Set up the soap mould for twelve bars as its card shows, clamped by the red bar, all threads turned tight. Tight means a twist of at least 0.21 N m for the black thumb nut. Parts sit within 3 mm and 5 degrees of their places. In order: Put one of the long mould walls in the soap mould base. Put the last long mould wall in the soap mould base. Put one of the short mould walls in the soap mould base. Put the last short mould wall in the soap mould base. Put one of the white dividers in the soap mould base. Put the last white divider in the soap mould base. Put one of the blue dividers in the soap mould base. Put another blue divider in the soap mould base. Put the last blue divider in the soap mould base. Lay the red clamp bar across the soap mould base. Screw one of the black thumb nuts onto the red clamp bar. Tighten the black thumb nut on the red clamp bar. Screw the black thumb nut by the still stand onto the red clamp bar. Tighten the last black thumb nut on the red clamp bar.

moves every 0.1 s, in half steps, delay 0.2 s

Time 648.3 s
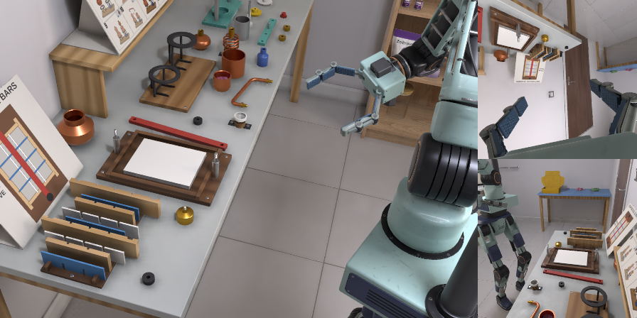C542 R557684497414533461547522414138e613589475

hold
B505501500
B518505501
B533509501
B541511501
B540510501
B530507501
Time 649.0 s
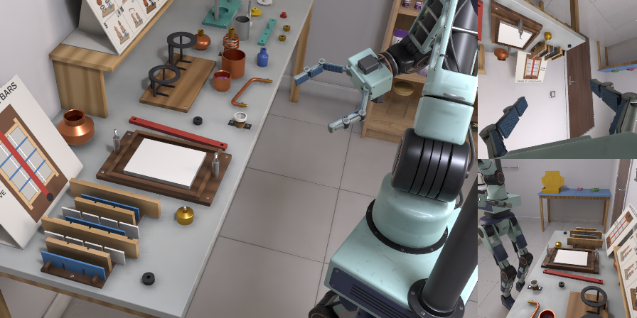C542 R545684502414533461547522414138e601589480

B514503501
hold
hold
hold
hold
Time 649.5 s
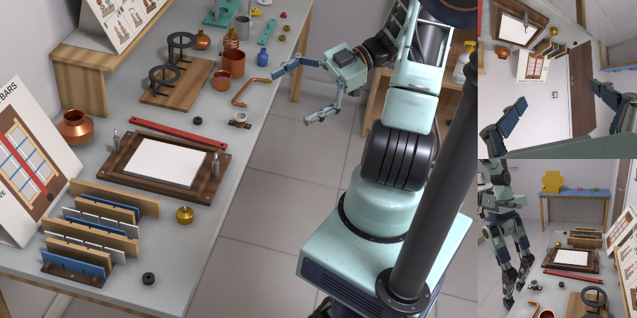C542 R538684505414533461547522415138e593589483

hold
hold
R500504500
R500512500e500512500
R500524500e498526499
R500536500e500538500
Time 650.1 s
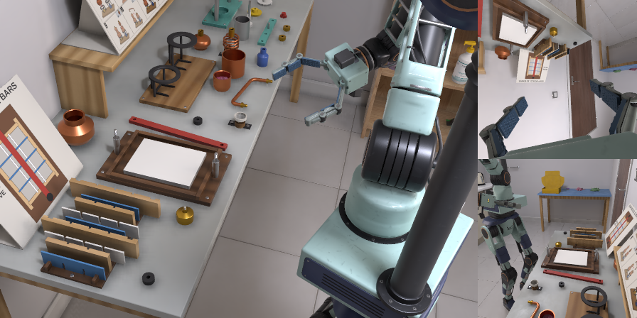C542 R538685505414533461547522415138e594590483

R500546500e503544504
R500550500e502546505
R500550500e500546504
R500544500e499542502
R500540500e500540500
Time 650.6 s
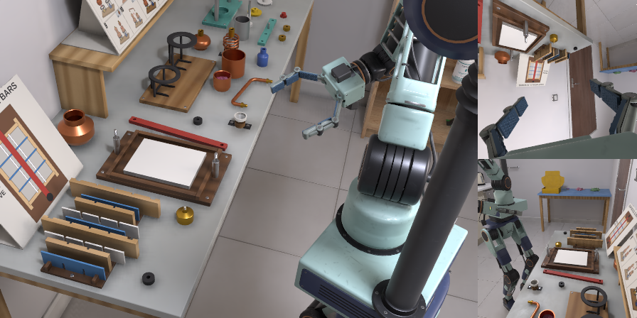C542 R538696505414533461547522415138e594601484

R500536500e501538498
R500538500e501538498
R500538500e500538500
R500538500e500538500
R500538500e498538499
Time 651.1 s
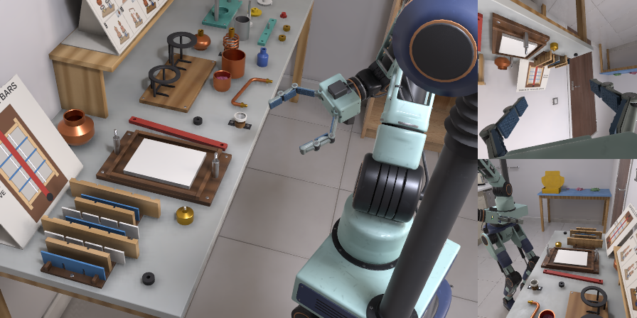C542 R538708505414533461547522415138e594612484

R500538500e499540497
R500542500e500542500
R500540500e500540500
R500532500e498534495
R500518500e498524492
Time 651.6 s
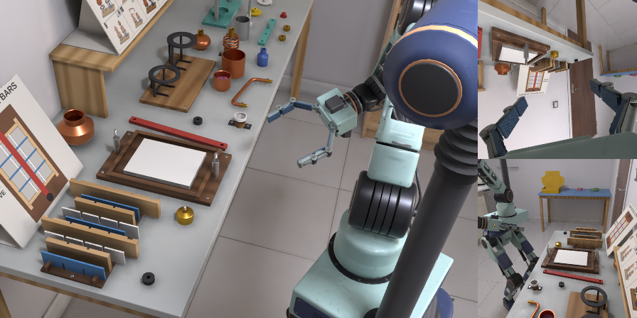C542 R538719505414533461547522415138e594623484

hold
hold
hold
hold
hold
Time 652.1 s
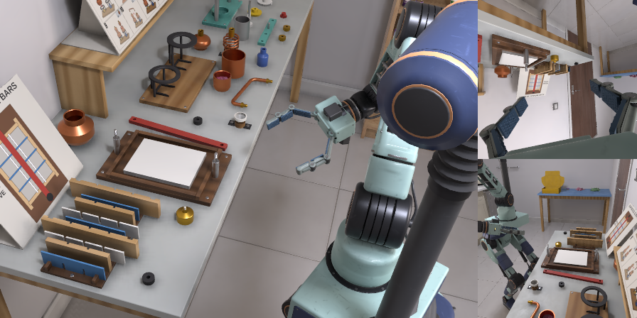C542 R538722505414533461547522415138e594626483

R486500497507494499460
R470500493516486500460
R446502486530474500460
R427502483538466501460
R411500479546460500460
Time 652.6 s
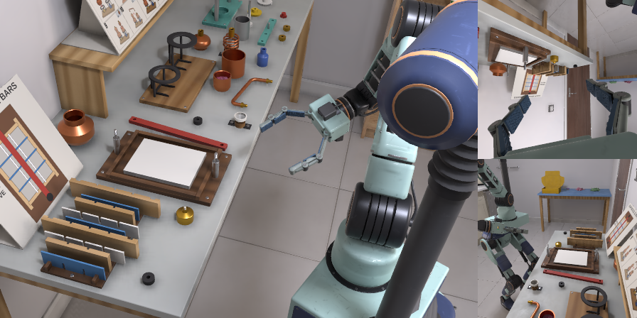C542 R532722504419538456556532423113e590624482

R404500475550458500460
R397498471552456501460
R395498467553456499460
R393498462553456499467
R395498454552456501500
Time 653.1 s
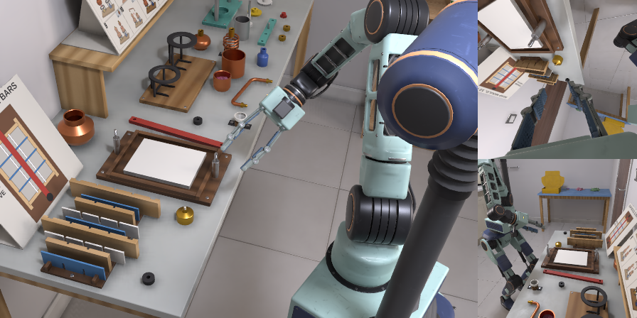C542 R505722497438561450578557472041e574617475

R398498449552454501500
R400498445552456501500
R404500443552456501500
R407502440552456501500
R415506440552456501500
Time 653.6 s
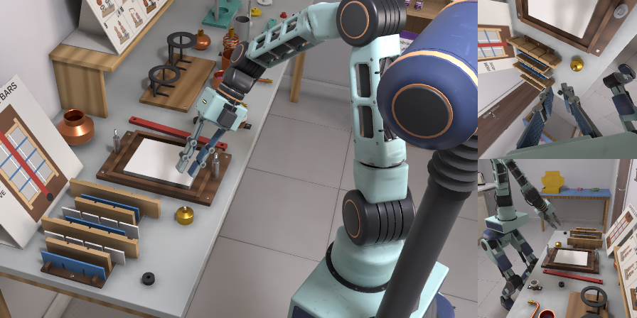C542 R477721482458582463576555535022e560612462

R421508441552456501500
R418506441554454502500
R416506445554456502500
R411506449550458500500
R405508453547460501500
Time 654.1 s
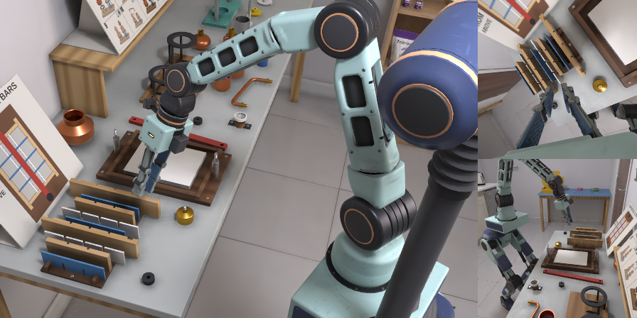C542 R453723466467594491550525583022e547610450

R411518458536470501500
R425528466521482503500
R448530478511492501500
R467526489
R486514497
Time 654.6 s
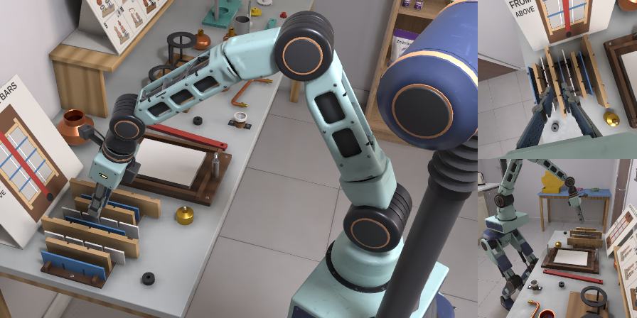C542 R432728455467594510528500596022e530617442

R496506500
hold
hold
hold
hold
hold
